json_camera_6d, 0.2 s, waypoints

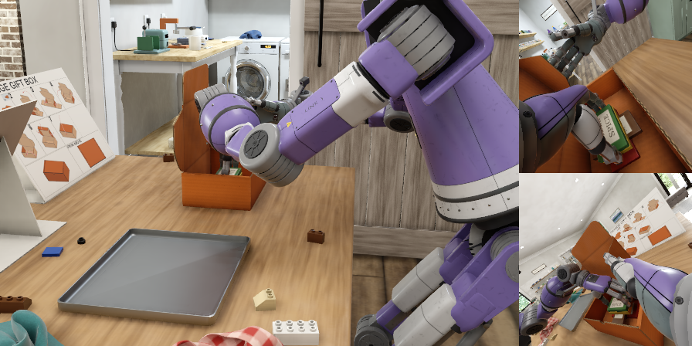R 13 -129 1514, -2 47 -88, -100 -8 -2, 29, tips 56 104 74, 27 141 100, 5 155 100, -18 144 98. L -74 -3 1463, -1 95 31, -15 30 -94, 84, tips 15 4 124, 21 -95 125, 4 -96 125, -13 -96 122. Base. Camera 1248, 1 -96 -29
{"right": {"position": [0.013, -0.129, 1.514], "rotation": [0.080, -0.881, -0.467, -0.997, -0.082, -0.016], "gripper": 0.029, "thumb": [0.056, 0.104, 0.074], "index": [0.027, 0.141, 0.100], "middle": [0.005, 0.155, 0.100], "ring": [-0.018, 0.144, 0.098]}, "left": {"position": [-0.074, -0.003, 1.463], "rotation": [0.989, 0.056, -0.134, -0.145, 0.302, -0.942], "gripper": 0.084, "thumb": [0.015, 0.004, 0.124], "index": [0.021, -0.095, 0.125], "middle": [0.004, -0.096, 0.125], "ring": [-0.013, -0.096, 0.122]}, "base": [0.000, 0.000, 0.000]}

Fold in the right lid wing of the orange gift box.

{"right": {"position": [-0.020, -0.125, 1.508], "rotation": [0.100, -0.883, -0.458, -0.986, -0.028, -0.162], "gripper": 0.029, "thumb": [0.056, 0.104, 0.074], "index": [0.027, 0.142, 0.098], "middle": [0.004, 0.154, 0.101], "ring": [-0.018, 0.145, 0.097]}, "left": {"position": [-0.074, 0.001, 1.464], "rotation": [0.989, 0.052, -0.136, -0.145, 0.301, -0.942], "gripper": 0.069, "thumb": [0.015, -0.019, 0.126], "index": [0.020, -0.085, 0.127], "middle": [0.004, -0.090, 0.125], "ring": [-0.012, -0.092, 0.123]}, "base": [0.000, 0.000, 0.000]}
